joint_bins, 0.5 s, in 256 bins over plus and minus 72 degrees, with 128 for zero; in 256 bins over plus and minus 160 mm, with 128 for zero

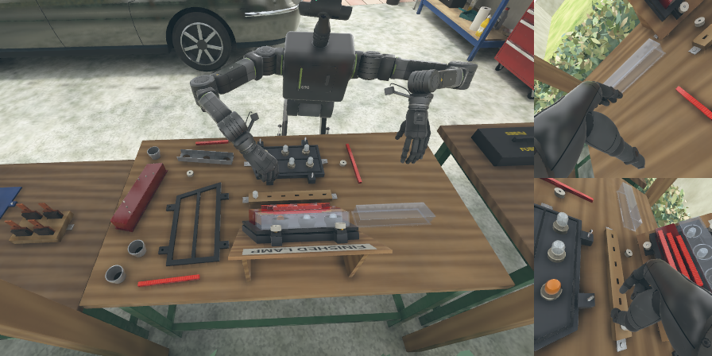R joints 100 42 -80 78 109 -68 -35, 595 -167 83, -1 1 -100, 37 93 0, 16, tips 15 25 124, 15 69 126, 6 43 74, -10 40 66, -22 39 60. L joints 114 75 -84 125 76 -80 50, 463 300 136, 0 0 -100, -100 1 0, 96, tips 15 12 123, 21 -106 124, 4 -106 125, -13 -107 122, -28 -104 102. Torso joints 177. Base. Camera 1169 -104 783, -63 -7 -77, -10 100 -1

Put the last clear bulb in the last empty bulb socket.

128 122 126 104 134 124 110 42 128 128 128 128 128 128 128 128 128 128 128 128 128 128 128 128 128 128 128 128 128 128 255 128 128 128 128 128 128 128 128 128 128 128 128 128 128 128 127 128 128 128
